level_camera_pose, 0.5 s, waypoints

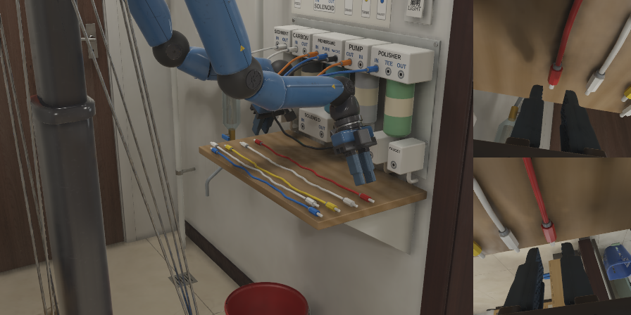R 300 536 1311, 24 87 -44, 88 0 47, 22. L 65 536 1731, -24 87 44, -87 0 -49, 22. Base. Camera 590, -1 34 94, 100 2 0
R575634578524587456588500547022 L516634683476587544413500451022 B500500500

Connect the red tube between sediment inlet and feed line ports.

R575643578524587456588500548022 L516643683
